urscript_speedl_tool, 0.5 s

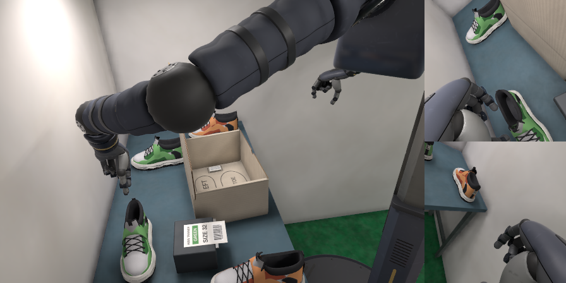R 387 518 1097, -11 99 9, -77 -14 62, 37, tips 15 11 124, 15 83 125, 6 44 74, -10 40 66, -21 39 59. L -262 496 616, 7 94 -32, 18 -33 -93, 25, tips 15 -19 124, 16 -74 125, 6 -43 75, -10 -40 66, -21 -39 59. Base. Camera 718, -4 53 85, 100 8 0

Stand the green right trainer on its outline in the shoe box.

speedl(in_tool([0.000, 0.000, 0.000, 0.00, 0.00, 0.00]), a=5) # right
rq_move(156) # right
set_thumb([0.000, 0.000, 0.000]) # right
set_index([0.000, 0.000, 0.000]) # right
set_middle([0.000, 0.000, 0.000]) # right
set_ring([0.000, 0.000, 0.000]) # right
set_little([0.000, 0.000, 0.000]) # right
speedl(in_tool([-0.027, 0.006, 0.102, -0.09, -0.04, 0.08]), a=5) # left
rq_move(189) # left
set_thumb([0.000, 0.000, 0.000]) # left
set_index([0.000, 0.000, 0.000]) # left
set_middle([0.000, 0.000, 0.000]) # left
set_ring([0.000, 0.000, 0.000]) # left
set_little([0.000, 0.000, 0.000]) # left
set_base([0.000, 0.000, 0.000])
